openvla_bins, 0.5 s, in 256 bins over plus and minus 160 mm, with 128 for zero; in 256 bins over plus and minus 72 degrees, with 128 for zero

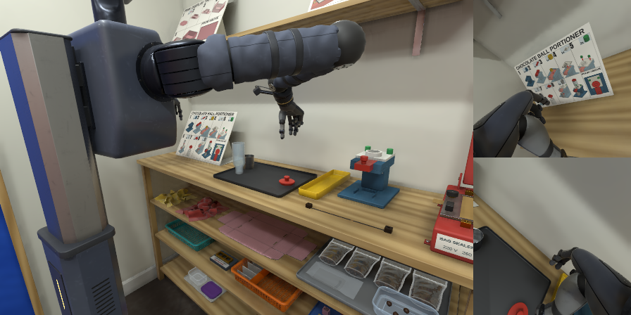R 203 -94 947, 4 97 25, 62 -22 76, 75, tips 15 2 124, 24 91 125, 6 91 125, -10 40 66, -21 39 60. L -298 -183 1154, 4 97 26, -31 26 -92, 72, tips 15 12 123, 15 -105 123, 6 -44 74, -10 -40 66, -21 -39 60. Base. Camera 348, -4 -97 -25

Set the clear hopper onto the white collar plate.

51 121 169 127 94 119 198 128 128 128 128 128 128 128 128 128 128 128 128 128 128 128 128 128 128 128 128 128 192 128 128 128 128 128 128 128 128 128 128 128 128 128 128 128 128 128 128
